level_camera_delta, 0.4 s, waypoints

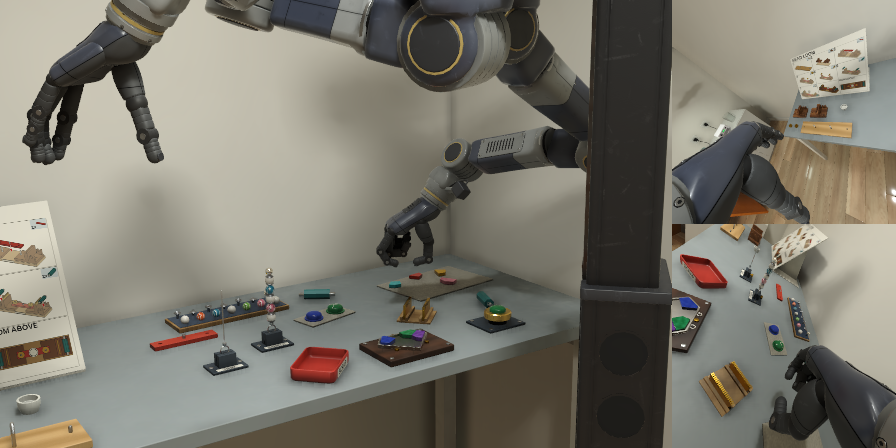R 122 508 1710, -2 100 0, -100 -2 -10, 16, tips 17 26 106, 17 68 107, 6 44 75, -10 41 66, -21 39 59. L -249 146 953, 0 100 0, 96 0 -27, 96, tips 15 12 123, 21 -106 124, 4 -106 125, -13 -107 122, -28 -104 102. Base. Camera 586, -1 24 97, 100 3 0

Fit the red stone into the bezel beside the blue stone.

R521512600500553499500t500499500i499500500m500500500r500500500l500501500 L500500500500500500500 B500500500
